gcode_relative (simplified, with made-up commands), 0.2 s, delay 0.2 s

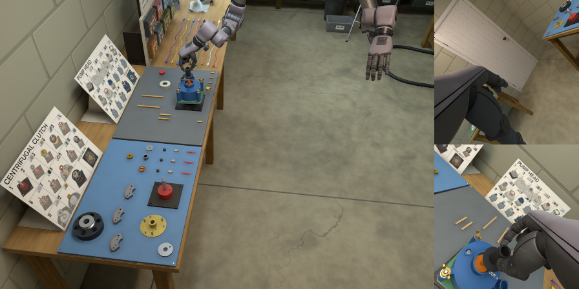R 424 -437 206, 0 0 -100, 34 -94 0, 9, tips 14 31 124, 22 65 125, 5 45 62, -12 43 56, -28 40 51. L 523 387 408, 26 20 -94, -95 24 -21, 96, tips 15 12 123, 26 -105 124, 5 -106 125, -16 -106 122, -40 -102 103. Base. Camera 1867 171 1213, -68 -22 -70, -30 95 0

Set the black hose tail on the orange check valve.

T1 G91 G1 X-0.1 Y0.4 Z-1.3 A0.0 B0.0 C0.0 S0.0
